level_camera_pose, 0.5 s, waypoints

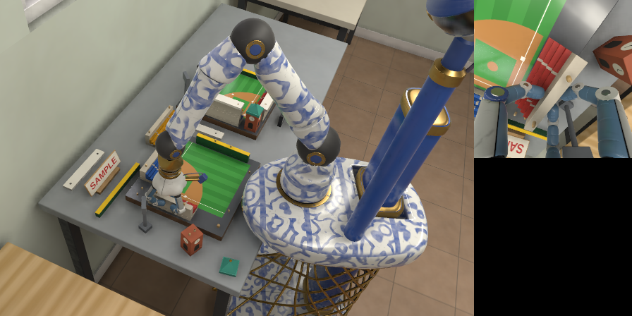R -75 1052 739, -1 100 -1, -37 -1 -93, 25, tips 0 -23 132, 17 10 131, -16 9 132. Base. Camera 1934, 9 74 66, 99 -12 0
R481763435499600499463499407025t500500500i500500500m500500500 B500500500

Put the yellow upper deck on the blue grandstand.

R481758435499600499463499407035t500498500i505503501m494504501
